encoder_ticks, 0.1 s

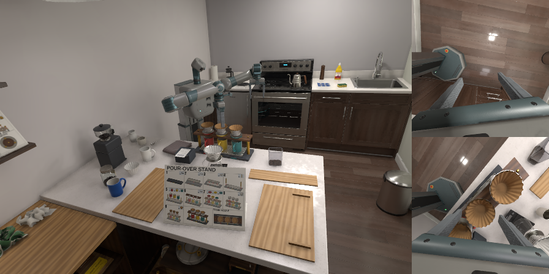R joints 112 45 -91 111 -70 98 11, 534 -227 251, 0 0 -100, 83 -56 0, 110. L joints 120 76 -92 128 113 -106 7, 401 401 247, 0 0 -100, 75 66 0, 104. Torso joints 727. Base. Camera 1628 -1341 923, -67 59 -45, 69 72 -10
3320,2565,1017,3312,1247,3163,2172,110,3410,2910,1005,3502,3333,839,2126,104,727,0,0,2048

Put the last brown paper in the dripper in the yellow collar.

3370,2550,1030,3267,1294,3206,2157,110,3409,2911,1004,3503,3331,840,2126,104,728,0,0,2048
